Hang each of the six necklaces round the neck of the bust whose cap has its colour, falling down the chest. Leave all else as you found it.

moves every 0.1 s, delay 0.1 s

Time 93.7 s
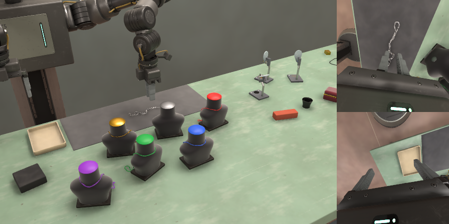C532 R367637494500600500592500539110e313531508 L480658528500600500539500408021e493571585

hold
L497501500499500502500
L493503499498500505500
L484509499495500511500e507510513
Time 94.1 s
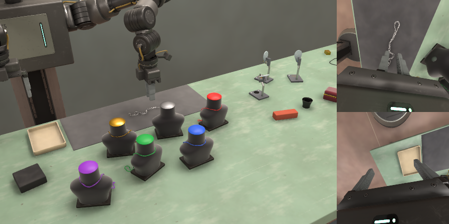C532 R367637494500600500592500539110e313531508 L479658528499600500539500408021e493571585

L475514498492500517500
L468518498490500521500
L467518498490500522500
L474518499492500518500
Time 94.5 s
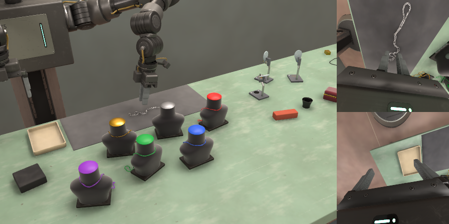C532 R367637494500600500592500539110e313531508 L470663527479597491539500408021e497578592

L483515499494500512500
L492512499
L496508499
L497504502
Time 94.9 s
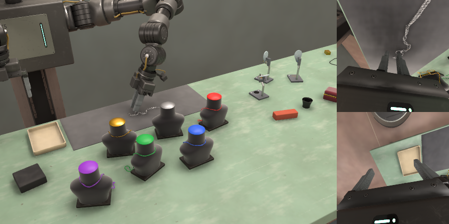C532 R367637494500600500592500539110e313531508 L463670527461591484539500408021e500587597

L495501505
L493499509
L491499510
L490500511
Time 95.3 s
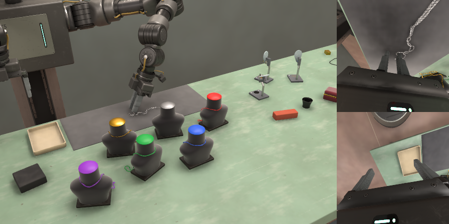C532 R367637494500600500592500539110e313531508 L461671529461591483539500408021e501588599

L490500511
L491500509
L493500507
L496498504e499496501
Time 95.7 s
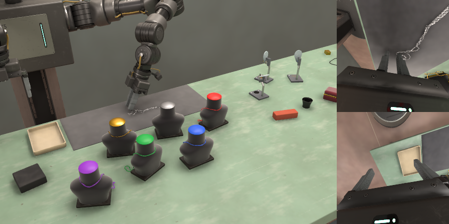C532 R367637494500600500592500539110e313531508 L457671533461591483539500408021e501589602

L499496501
L502491495502501496500
L504487490504502491500
L506484482507504483500
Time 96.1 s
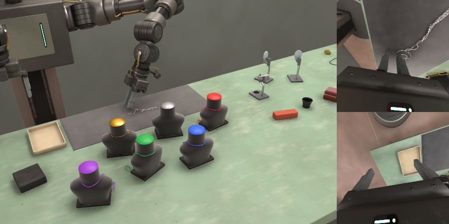C532 R367637494500600500592500539110e313531508 L457669534463591484539500408021e501586601

L508485477510505478500
L507487477509505478500
L507490481507504481500
L505495489505502487500
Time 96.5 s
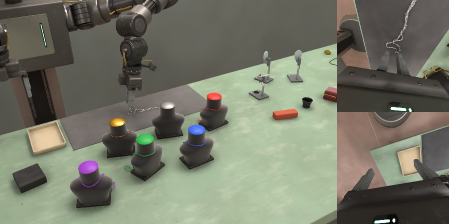C532 R367637494500600500592500539110e313531508 L459663525488599496533500406021e493575582

L503498495503501493500
hold
hold
L500499500
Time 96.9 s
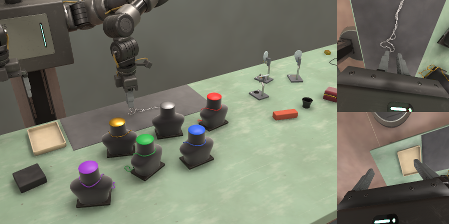C532 R367637494500600500592500539110e313531508 L461662522500600500531500405021e487571573

hold
hold
L500500500
hold
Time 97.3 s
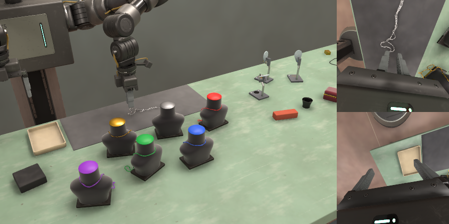C532 R367637494500600500592500539110e313531508 L461662522500600500531500405021e487571573

L500501500500503500500
L499501501500508500500
L499503502500517500500e499497500
L498504504500527500497
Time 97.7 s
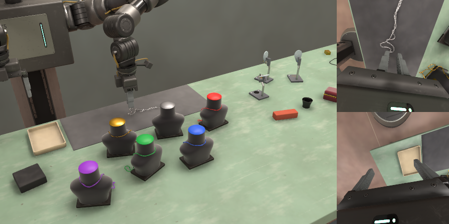C532 R367637494500600500592500539110e313531508 L461662522500600500527500404021e487571573

L498505505500535500500
L498506505500539500500
L498507505500539500500e500498501
L498507505500540500500
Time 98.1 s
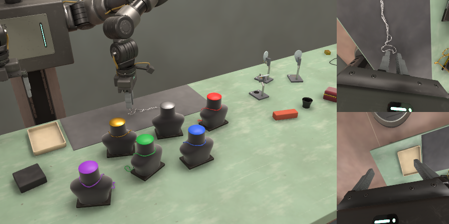C532 R367637494500600500592500539110e313531508 L460664524500600500482500402018e487570573

L497506505499540500500
L497506505500540500496e505510502
L498507505500539500500
L499508505500536500500
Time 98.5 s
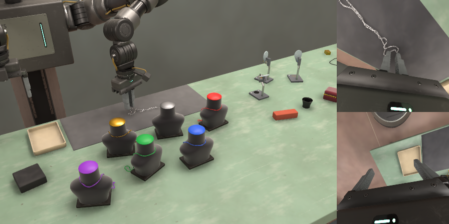C532 R367637494500600500592500539110e313531508 L459667526500600500432500427014e488571574

L499510504500528500500
L498510502500517500500
L499508501500508500500
L500505500500502500486
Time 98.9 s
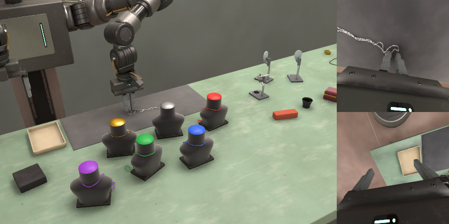C532 R367637494500600500592500539110e313531508 L459670528500600500409500459014e489574573

L500503500
hold
hold
hold
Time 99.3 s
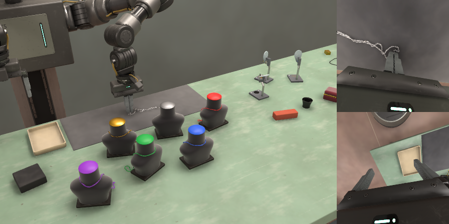C532 R367637494500600500592500539110e313531508 L459672528500600500408500461001e489575573

hold
hold
hold
hold
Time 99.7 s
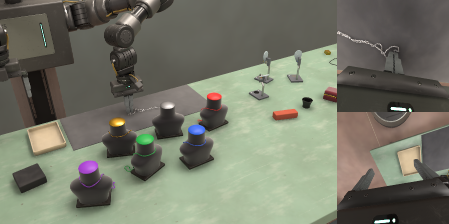C532 R367637494500600500592500539110e313531508 L459672528500600500408500460001e489575573

hold
hold
hold
hold
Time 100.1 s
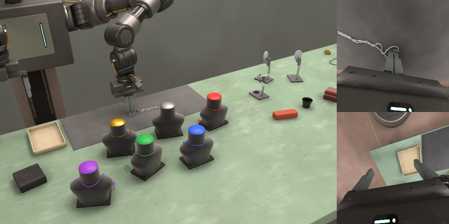C532 R367637494500600500592500539110e313531508 L459672528500600500408500460001e489575573

L500500500
L500498500
L500495500
L501490500499498501500
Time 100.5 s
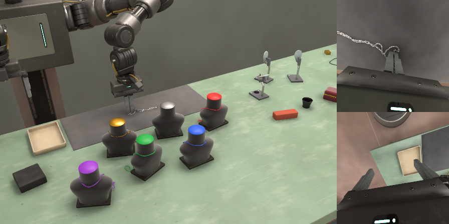C532 R367637494500600500592500539110e313531508 L459672528500600500408500460001e489575573

L502483500497495502500
L505477499496491502500
L508470498494486503500
L510464497492482504500
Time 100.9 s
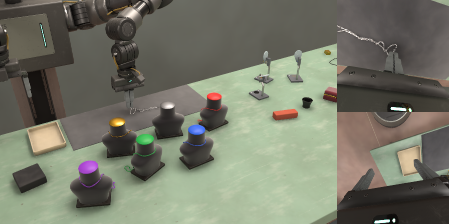C532 R367637494500600500592500539110e313531508 L460665527498600497411497454001e490573578

L513458497490477504500e507487537
L515456497488474504500e506488539
L517454495486471504500e505491540
L518455494486470504500e504494536
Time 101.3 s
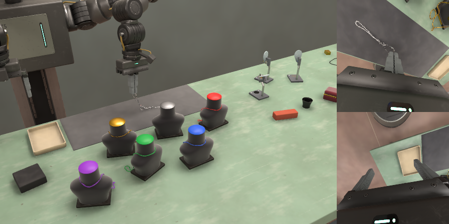C532 R367637494500600500592500539110e313531508 L465649526495598482429484431001e494568592

L520457492486471504500e503496531
L522458491486471505500e502497527
L524462489486472506500e502500524
L526465488485473506500e501501519
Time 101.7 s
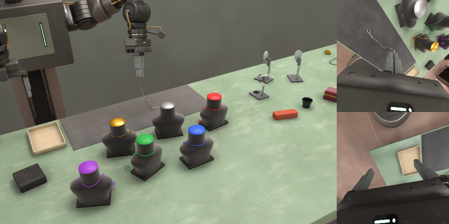C532 R367637494500600500592500539110e313530508 L473631523500593462464465414001e496566606

L525469487485475506500
L524473487486478506500
L520479489488482505500
L516484491490485504500
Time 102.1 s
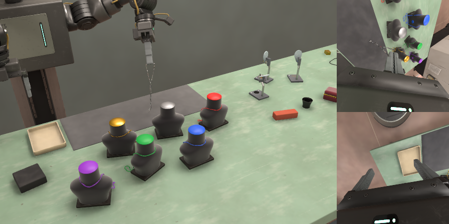C532 R367637494500600500592500539110e313530508 L483618518508584446500445416001e496567612

L512489493492489503500
L508493496495493502500
L504496498497496501500
L501497499
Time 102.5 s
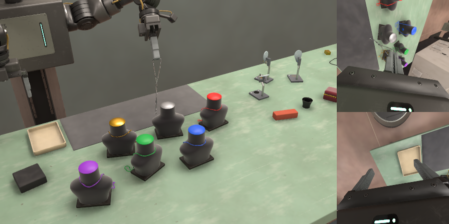C532 R367637494500600500592500539110e313530508 L488613515513578438516437424001e497568614

L500499499
L500500500500500499500
L500500500
hold
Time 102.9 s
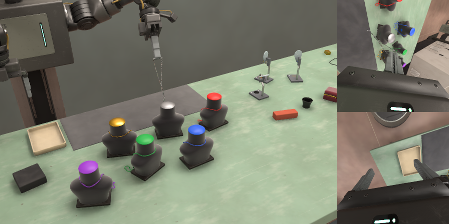C532 R367637494500600500592500539110e313530508 L489613514514577438518436425001e497569614

hold
hold
hold
hold
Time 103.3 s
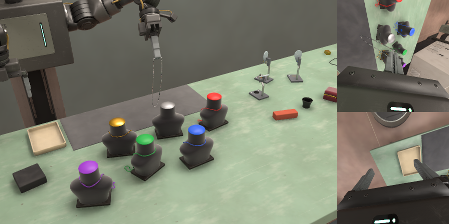C532 R367637494500600500592500539110e313530508 L489613514515577438517436425001e497568614

hold
hold
hold
hold
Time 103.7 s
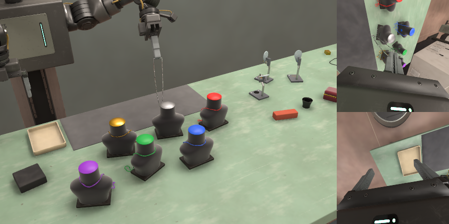C532 R367637494500600500592500539110e313530508 L489613514515577438517436425001e497568614

hold
hold
hold
hold
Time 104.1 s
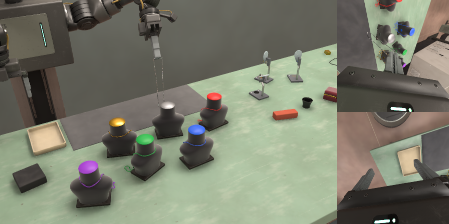C532 R367637494500600500592500539110e313530508 L489613514515577438517436425001e497568614

hold
hold
hold
hold
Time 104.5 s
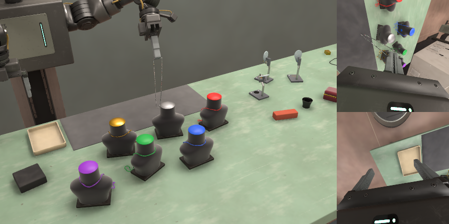C532 R367637494500600500592500539110e313530508 L489613514515577438517436425001e497568614

hold
hold
hold
hold
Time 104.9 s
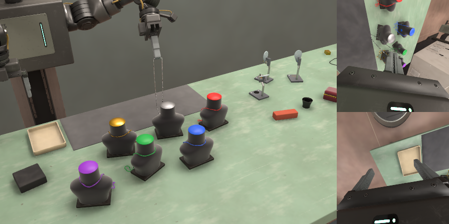C532 R367637494500600500592500539110e313530508 L489613514515577438517436425001e497568614

hold
hold
hold
L500501500
